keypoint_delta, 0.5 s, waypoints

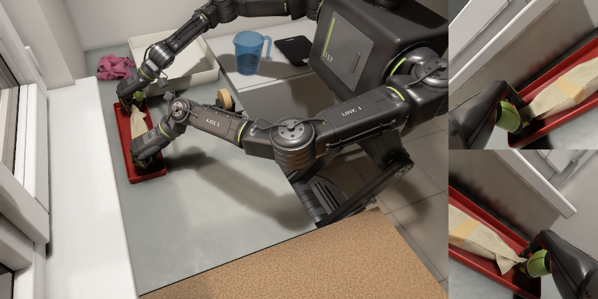R -310 719 768, -16 99 -6, -93 -17 -34, 0, tips 14 36 125, 17 51 126, 6 45 62, -10 43 56, -22 42 51. L -228 718 549, -16 99 -5, 92 17 34, 0, tips 16 -29 124, 22 -44 123, 6 -44 124, -10 -43 56, -22 -41 51. Base. Camera 743, 1 77 64, 100 -1 0

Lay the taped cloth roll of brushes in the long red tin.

R500502500500500500500500500t502515495i502486495m500500501r501499500l501499501 L500502500496499498504501502t500491498i499503499m500502499r500500500l500500500 B500500500
